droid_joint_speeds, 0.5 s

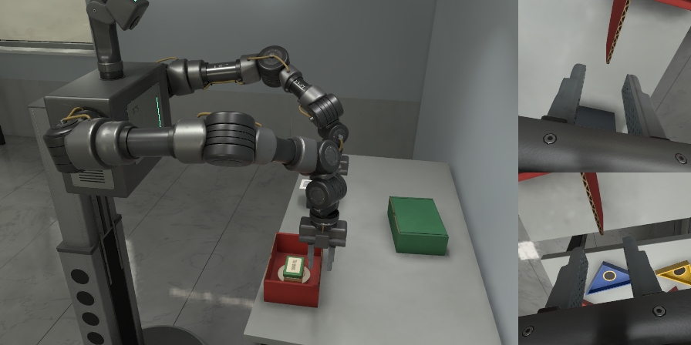R joints 101 10 -128 66 -63 24 -122, 633 -191 213, -2 -4 -100, 100 0 -2, 35. L joints 101 9 -127 65 -64 24 -122, 635 186 213, -2 4 -100, -100 0 2, 37. Torso joints 845. Base. Camera 655 -1097 935, -17 87 -46, 98 18 -2

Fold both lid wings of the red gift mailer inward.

[-0.08, -0.15, 0.00, -0.15, 0.01, 0.03, 0.02, 0.68, -0.08, -0.14, 0.00, -0.13, 0.01, 0.02, 0.04, 0.67, 0.000, 0.000, 0.000, 0.000]
